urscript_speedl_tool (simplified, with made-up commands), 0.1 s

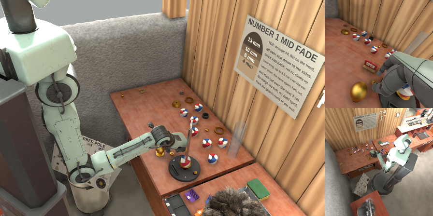R 102 1021 904, -11 97 20, 87 0 50, 14, tips 20 33 149, 21 80 150, 8 52 89, -13 49 79. Base. Camera 1836, 3 64 77, 100 -5 0

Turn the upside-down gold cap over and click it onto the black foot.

speedl(in_tool([-0.011, 0.009, 0.059, 0.00, 0.00, 0.00]), a=5)
rq_move(223)
set_thumb([0.000, 0.000, 0.000])
set_index([0.000, 0.000, 0.000])
set_middle([0.000, 0.000, 0.000])
set_ring([0.000, 0.000, 0.000])
set_base([0.000, 0.000, 0.00])
